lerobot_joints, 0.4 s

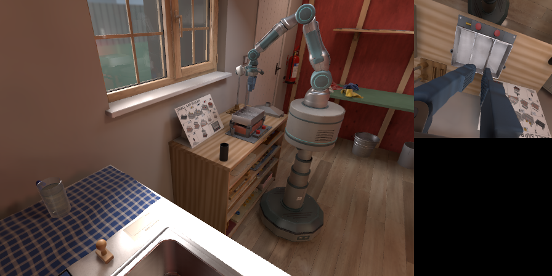R joints -62 19 118 -1 43 13, 242 409 344, 1 0 -100, -76 65 -1, 16. Torso joints 342. Base. Camera -1363 868 822, 87 -7 -48, -8 -100 1
{"j1.pos": -62.3, "j2.pos": 19.0, "j3.pos": 117.8, "j4.pos": -0.7, "j5.pos": 42.9, "j6.pos": 13.4, "grip.pos": 18, "t1.pos": 342.2, "forward.pos": 0.0, "left.pos": 0.0, "turn_left.pos": 0.0}

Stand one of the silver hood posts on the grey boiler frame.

{"j1.pos": -62.3, "j2.pos": 19.1, "j3.pos": 117.6, "j4.pos": -0.5, "j5.pos": 42.9, "j6.pos": 13.4, "grip.pos": 18, "t1.pos": 342.2, "forward.pos": 74.9, "left.pos": -65.3, "turn_left.pos": 0.1}
